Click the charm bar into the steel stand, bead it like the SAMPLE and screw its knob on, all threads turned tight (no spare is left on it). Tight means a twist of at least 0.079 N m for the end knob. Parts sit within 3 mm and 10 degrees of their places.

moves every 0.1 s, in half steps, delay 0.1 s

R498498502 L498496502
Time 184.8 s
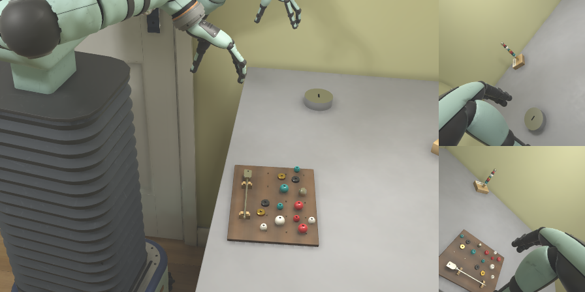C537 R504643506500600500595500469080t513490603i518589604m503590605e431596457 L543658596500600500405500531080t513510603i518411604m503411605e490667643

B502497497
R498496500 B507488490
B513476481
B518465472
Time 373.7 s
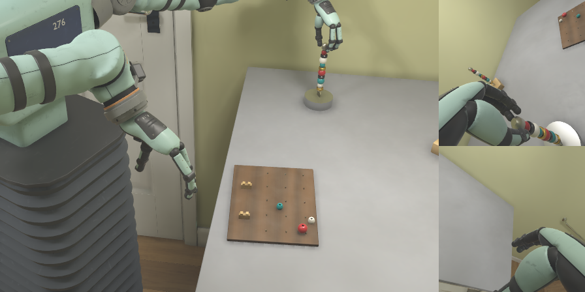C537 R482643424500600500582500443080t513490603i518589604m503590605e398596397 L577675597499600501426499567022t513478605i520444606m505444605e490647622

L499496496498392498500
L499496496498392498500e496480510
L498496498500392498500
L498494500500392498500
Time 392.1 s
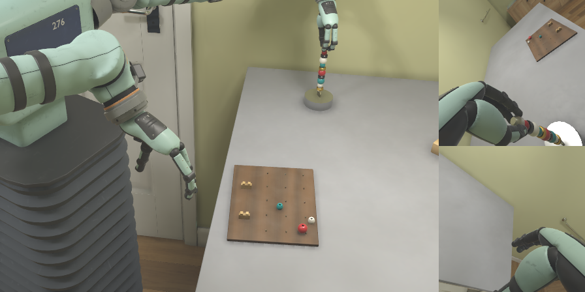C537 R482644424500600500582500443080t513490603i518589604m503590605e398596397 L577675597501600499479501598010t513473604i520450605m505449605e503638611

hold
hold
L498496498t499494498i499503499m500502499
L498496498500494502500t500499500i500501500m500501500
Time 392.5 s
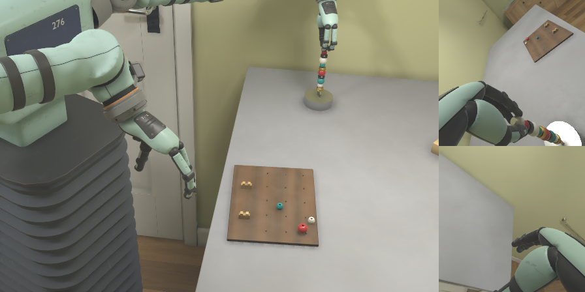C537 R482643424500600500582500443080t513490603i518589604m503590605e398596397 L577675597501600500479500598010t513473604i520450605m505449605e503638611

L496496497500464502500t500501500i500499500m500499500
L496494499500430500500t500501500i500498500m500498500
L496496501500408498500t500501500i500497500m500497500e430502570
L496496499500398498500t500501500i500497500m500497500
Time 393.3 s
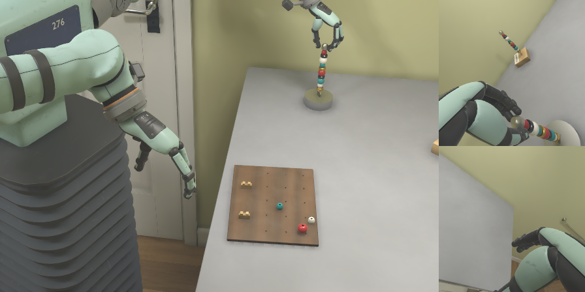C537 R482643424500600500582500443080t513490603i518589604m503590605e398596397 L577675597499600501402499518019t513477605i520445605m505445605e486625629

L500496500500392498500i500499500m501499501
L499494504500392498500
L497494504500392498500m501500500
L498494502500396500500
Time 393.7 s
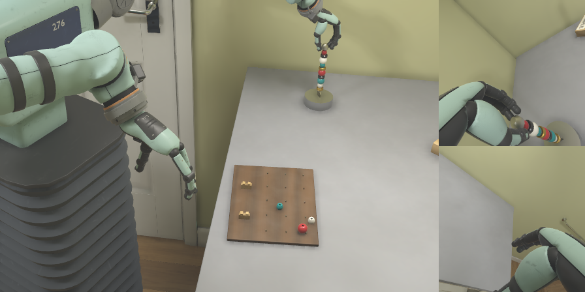C537 R482644423500600500582500443080t513490603i518589604m503590605e398596397 L577675597500600500420500440021t513477605i520444605m505444605e496624621

L498494498502406500500
L497494495502422500500m500499500
L496494497502454500500
hold
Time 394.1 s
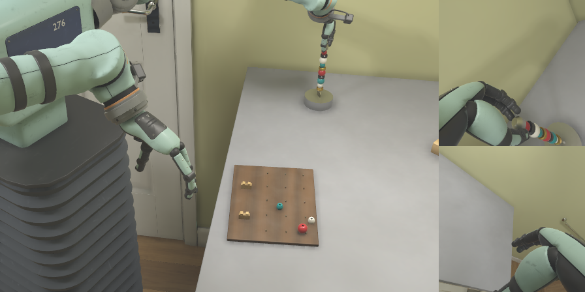C537 R482644424500600500582500443080t513490603i518589604m503590605e398596397 L577675597501600500473500404021t513478605i520443605m506444605e505630611

L494496499
hold
Lt500497500i500503500m500502500
Lt500495500i500505500m500505500
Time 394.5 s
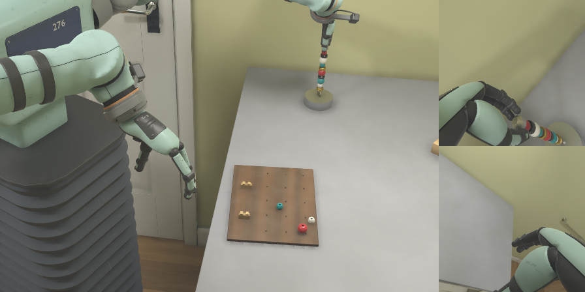C537 R482643424500600500582500443080t513490603i518589604m503590605e398596397 L577675597500600500475500403021t513478605i520443605m506443605e505630611

Lt500495500
Lt500495500i500505500m500505500
Lt500501500i500505500m500505500
Lt500498499i500501500m500501500
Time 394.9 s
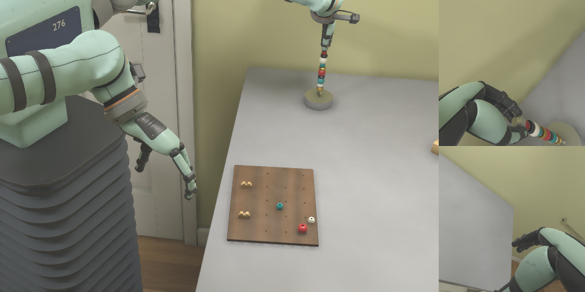C537 R482644423500600500582500443080t513490603i518589604m503590605e398596397 L577675597500600500475500403013t513474605i520448606m506448605e505630611

Lt501493498i499502499m500501499
Lt501487496i499503498m499502498
L496496497500504500500t501487496i499504498m499504498
L496498499500534500500i499505498
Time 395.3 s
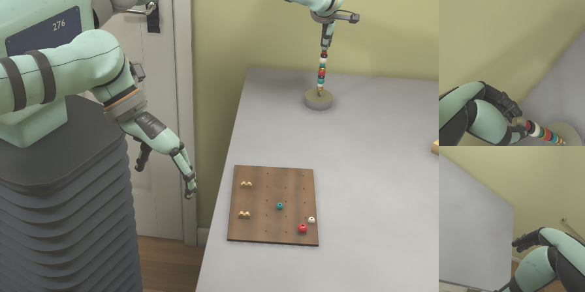C537 R482644424500600500582500443080t513490603i518589604m503590605e398596397 L577675597500600500475500403012t512473604i520449605m505448605e505630611

L496500501500570500500m500505498
L496500501500592500500t501490497
L498500502500604500500e444466556
L498500500498608502500
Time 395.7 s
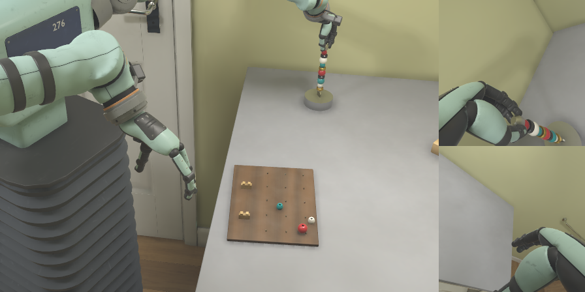C537 R481644423500600500582500443080t513490603i518589604m503590605e398596397 L577675597500600501428500431011t513472604i520449605m505449605e495624622

Re502500500 L496502497498608502500e453476539
L498500498498608500500
L498500500498608500500
L498500500498606498500
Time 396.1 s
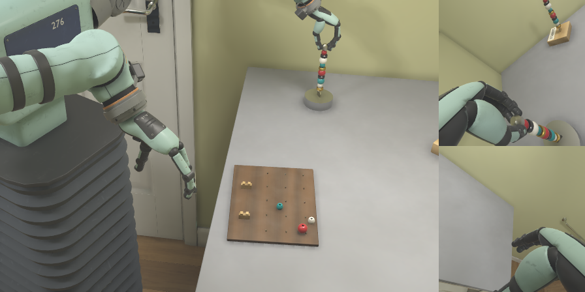C537 R482643424500600500582500443080t513490603i518589604m503590605e398596397 L577675597499600501400499506011t513472604i520449605m505449605e487624629

L498498500498606500500
L498500498498608500500
L497500495498606500500
L496498497498596500500
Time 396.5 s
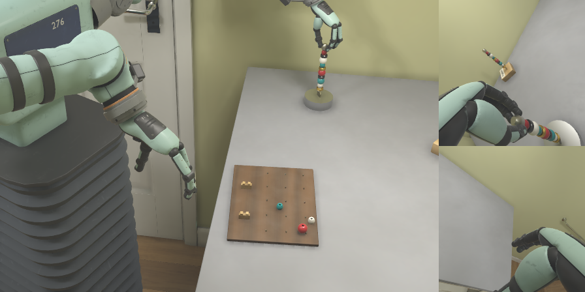C537 R482644424500600500582500443080t513490603i518589604m503590605e398596397 L577675597500600500436500576011t513472604i520449605m505449604e494637622

L496498497500582500500
L495498495500548500500
L495498495500516500500
hold
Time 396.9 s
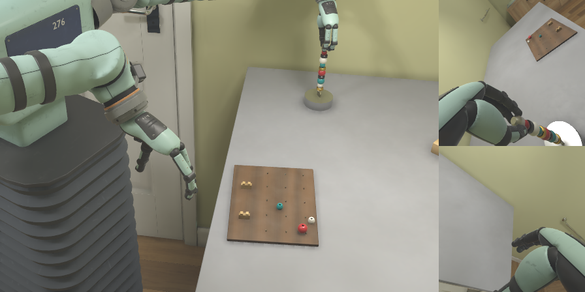C537 R482644423500600500582500443080t513490603i518589604m503590605e398596397 L577675597500600499478501598011t513473604i520449605m505449604e503637612

hold
L496498497
Lt500494498i500503499m500502499
L496496497t500499500i500501500m500501500
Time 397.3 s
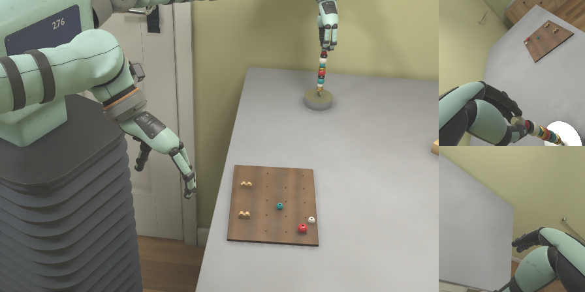C537 R482643424500600500582500443080t513490603i518589604m503590605e398596397 L577675597501600500479501598011t513473604i520449605m505449604e503637612

L496496497500488500500t500501500i500499500m500499500
L496496497500454500500t500501500i500498500m500498500
L496494499500422500500t500501500i500497500m500497500
L494496501500404500500t500501500i500496500m500497500
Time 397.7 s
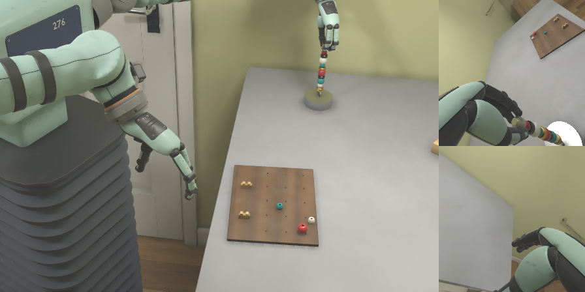C537 R482644423500600500582500443080t513490603i518589604m503590605e398596397 L577675597500600501456499590015t512476605i520448605m505448604e495636621

L496496501500396500500e440458555
L496496497498394498500m500498500
L499496496498394498500t500501500e488418512
L499496496498394498500m500498501
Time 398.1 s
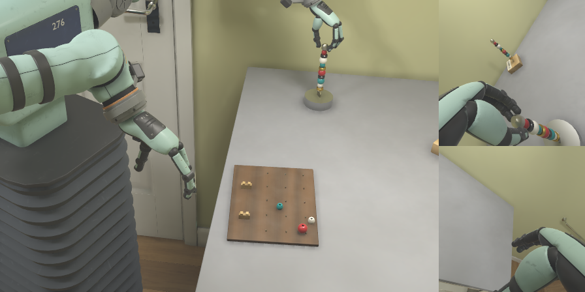C537 R481643424500600500582500443080t513490603i518589604m503590605e398596397 L577675597499600501405499531019t512476605i520445605m505445605e487622629

L496496497500394498500t500501500
L498496502500394498500i500499500
L499492504500392498500
L499494504502392498500
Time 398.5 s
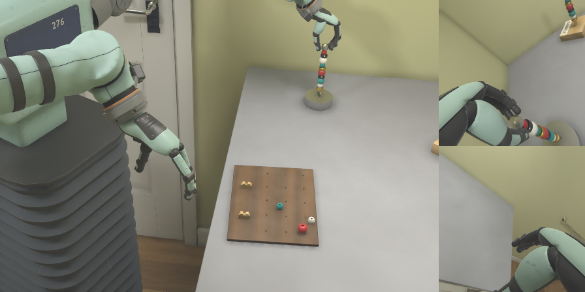C537 R482644423500600500582500443080t513490603i518589604m503590605e398596397 L577675597499600499412499452021t512477605i520444605m505444605e494620623

L498494500504398499500
L496494497502410500500
L497494495502430500500
L496494497504464501500
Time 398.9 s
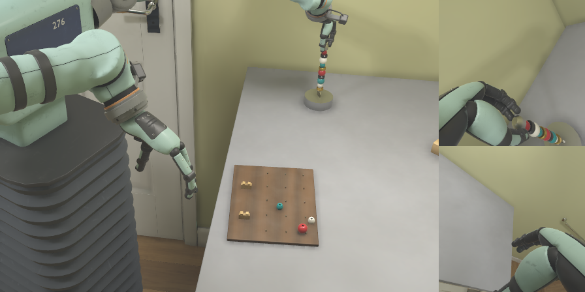C537 R482644424500600500582500443080t513490603i518589604m503590605e398596397 L577675597501600499467499406021t512477605i520443605m505444605e504629612

hold
hold
hold
Lt500495500i500503501m500505500
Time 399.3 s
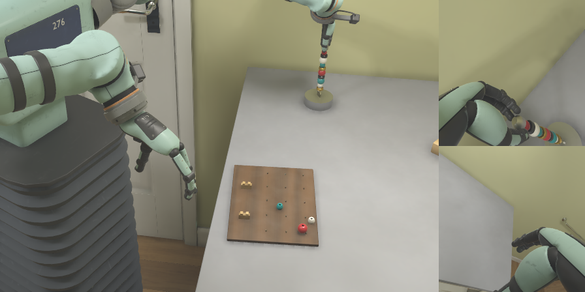C537 R482644423500600500582500443080t513490603i518589604m503590605e398596397 L577675597500600501476501403021t512477605i520443605m505444605e505629611

hold
Lt500495500i500505500m500506500
Lt501500500i500507500m500506500
Li500507500m500501500
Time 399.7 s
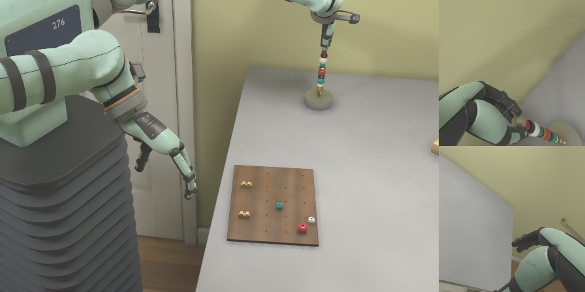C537 R482644423500600500582500443080t513490603i518589604m503590605e398596397 L577675597500600501475501403014t512474605i520447606m505448606e505629610

Lt501497499i500501499m500502499
Lt500491498i499501498m500503498
Lt501489497i499502498m500504498
L496496497500512500500
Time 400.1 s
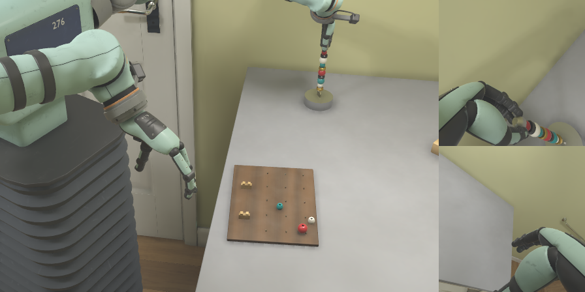C537 R482644424500600500582500443080t513490603i518589604m503590605e398596397 L577675597500600501475501403012t512474605i520449605m505450606e505629610

L498500500500546500500i499504499
L498502502498578500500
L496500501498596502500t500491498i499505499m500505498
Re502502500 L498500500500604502500t500490497e445454552
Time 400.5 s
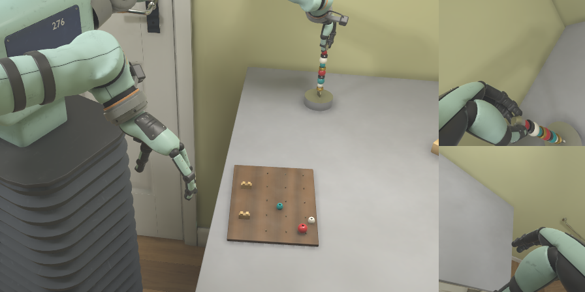C537 R481644423500600500582500443080t513490603i518589604m503590605e398596397 L577675597500600500438500422011t513473604i520449605m505450605e497624620

L498500500498608500500t500489497i499506498m500505498
L496500497498608500500e456458531
L497500495498608500500t500489497
L498500500498606500500
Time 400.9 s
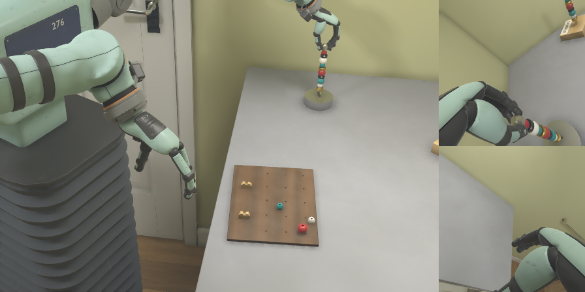C537 R482643424500600500582500443080t513490603i518589604m503590605e398596397 L577675597499600501402500482010t513473604i520449605m505450605e489616626

L497498504498604500500
L498498502498606500500
L498498498498608500500
L497498495498604500500
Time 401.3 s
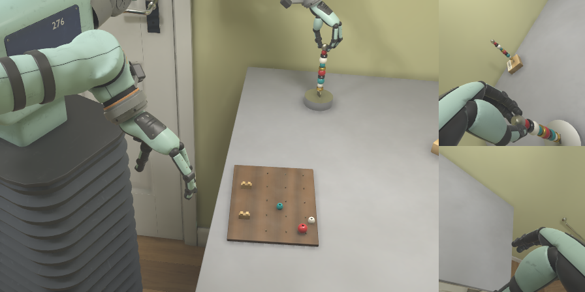C537 R482644424500600500582500443080t513490603i518589604m503590605e398596397 L577675598500600501425499567011t513472604i520449605m505449605e491633625

L495498495498594500500
L495498495500572500500
L495498495500538500500
hold
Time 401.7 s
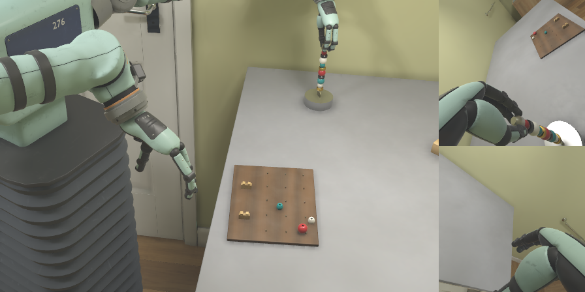C537 R482644424500600500582500443080t513490603i518589604m503590605e398596397 L577676597501600499478501597011t513473605i520449605m505450605e503636612

hold
hold
L496498499i499504499
L496496499t500495498i500502499m500502499
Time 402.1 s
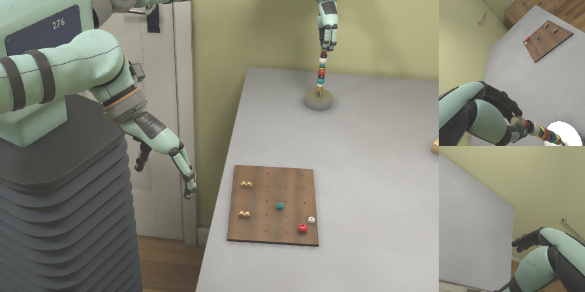C537 R482643424500600500582500443080t513490603i518589604m503590605e398596397 L577676597501600499479501598011t512473605i520449605m505450605e503636612

L496496497502494502500t500501500i500500499m500499500
L496494497500462502500i500499500
L496494499500428500500t500501500i500498500m500498500
L494496501500408500500t501501500i500497501m500497500
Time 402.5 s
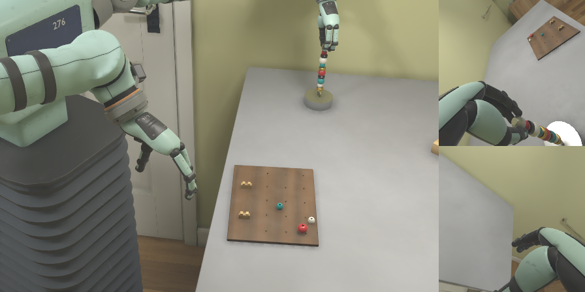C537 R482644423500600500582500443080t513490603i518589604m503590605e398596397 L577675597500600500460499592014t512476605i520449605m505449605e496635620

L494496501500398500500t501503500i500496500m500496500
Re502500500 L496494499498394498500m500496500e457424538
L499496496499394496500
L499498494498396498500
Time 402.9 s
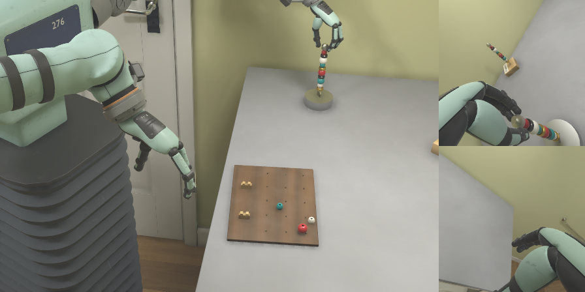C537 R481643424500600500582500443080t513490603i518589604m503590605e398596397 L577675597499600501407499537021t513478605i520445605m505444605e487618628

L496498497498398500500
L498494502500396498500
L499494504500394498500
L500494502502392498500t500499500i500499501
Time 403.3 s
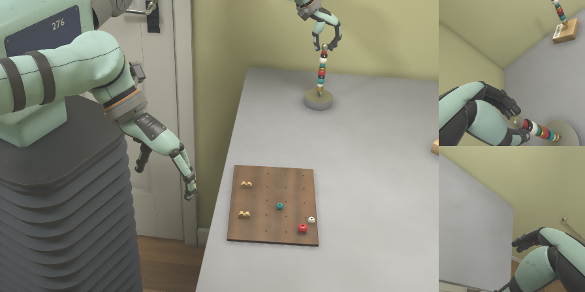C537 R482644423500600500582500443080t513490603i518589604m503590605e398596397 L577675597499600499409499460022t513479605i520444605m505443605e493617623

L498494500502394498500
L496494497502404498500
L497496495504420501500
L497494495504452503500
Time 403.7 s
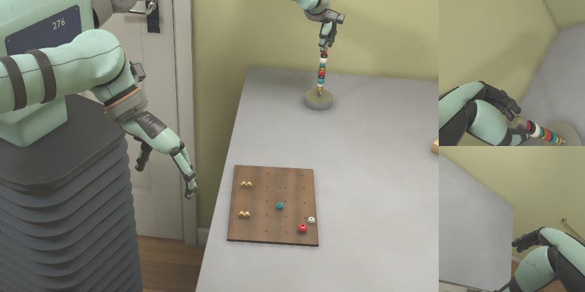C537 R482644424500600500582500443080t513490603i518589604m503590605e398596397 L577675598501600499455499411022t513478605i520443606m505443605e501626616

L496494497502482502500
hold
hold
L496498499t500496500i500504500m500502500
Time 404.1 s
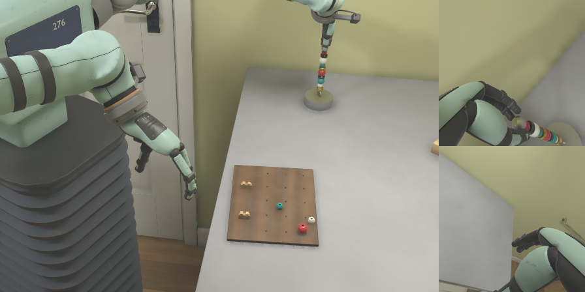C537 R482644423500600500582500443080t513490603i518589604m503590605e398596397 L577675597500600500476500403022t513478605i520443606m505443605e505629610

Lt500494500i500507500m500505500
Lt500494500
Lt500499500i500507500m500505500
Li500502499m500505500
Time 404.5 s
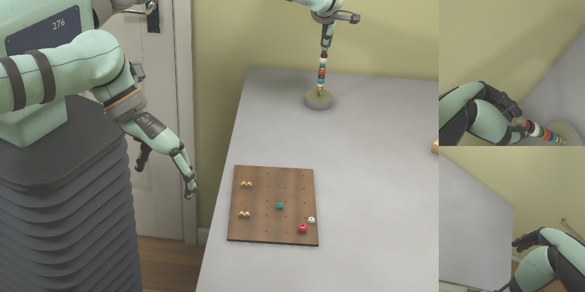C537 R482644423500600500582500443080t513490603i518589604m503590605e398596397 L577675597500600500476500403013t513474605i520448606m505447605e505629610

Lt500494498i499504498m500501499
Lt501489497i499504498m500502498
Lt501485496i499506498m500503498
L496496499500504498500
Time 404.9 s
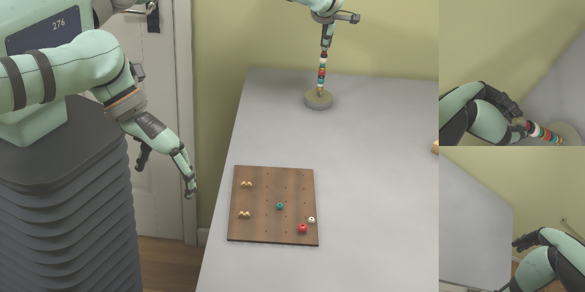C537 R482644424500600500582500443080t513490603i518589604m503590605e398596397 L577675597500600500476500403012t513474605i520450605m506449605e505629610

L496498499500534500500t501487496
L496500501500568500500i498507498m499505498
L496500501498590500500
L498500502498602500500
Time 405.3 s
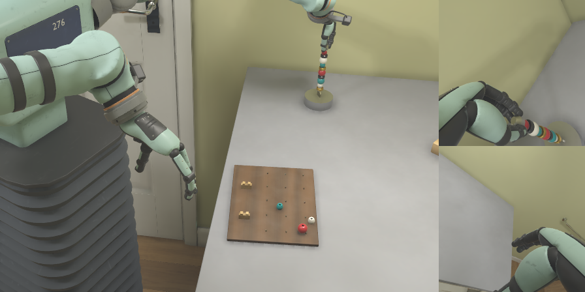C537 R482644423500600500582500443080t513490603i518589604m503590605e398596397 L577676597500600500444500417010t513472605i520449606m505449605e498624619

L498500502500606500500
L496500499500606502500e457444529
L496500497498606502500
L498500498498604500500e474520522
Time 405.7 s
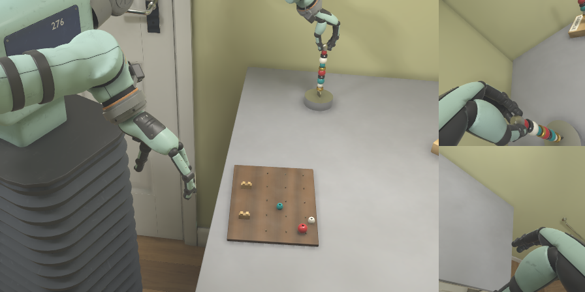C537 R482643424500600500582500443080t513490603i518589604m503590605e398596397 L577676597499600501401499483010t513472604i520449606m505448605e489612626

L500498502498602498500e484590522
L499498504498604500500
L498498500498608500500
L498498498498608500500
